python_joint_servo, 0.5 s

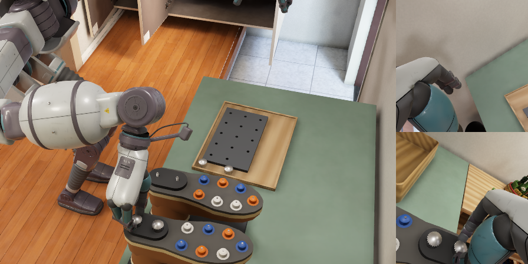R joints 143 84 -94 94 55 -111 100, 622 -759 196, 2 0 -100, -17 -98 0, 9, tips 20 36 153, 24 75 155, 9 56 78. L joints 142 27 -76 101 72 -97 70, 761 -24 346, 0 0 -100, -100 0 0, 119, tips 22 14 152, 30 -130 154, 6 -130 154. Torso joints 272. Base. Camera 921 -1332 1052, -19 70 -69, 97 26 0
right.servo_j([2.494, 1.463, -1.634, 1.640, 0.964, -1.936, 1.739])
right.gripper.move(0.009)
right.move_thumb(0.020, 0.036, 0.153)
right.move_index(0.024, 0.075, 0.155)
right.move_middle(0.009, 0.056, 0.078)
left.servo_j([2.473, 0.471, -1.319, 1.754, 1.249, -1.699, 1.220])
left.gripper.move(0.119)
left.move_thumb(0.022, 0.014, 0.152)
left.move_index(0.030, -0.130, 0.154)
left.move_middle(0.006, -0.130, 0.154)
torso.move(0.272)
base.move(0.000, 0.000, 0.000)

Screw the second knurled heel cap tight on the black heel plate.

right.servo_j([2.651, 1.405, -1.823, 1.572, 1.025, -2.021, 1.903])
right.gripper.move(0.000)
right.move_thumb(0.025, 0.054, 0.148)
right.move_index(0.026, 0.062, 0.150)
left.servo_j([2.478, 0.470, -1.318, 1.752, 1.252, -1.700, 1.219])
torso.move(0.269)
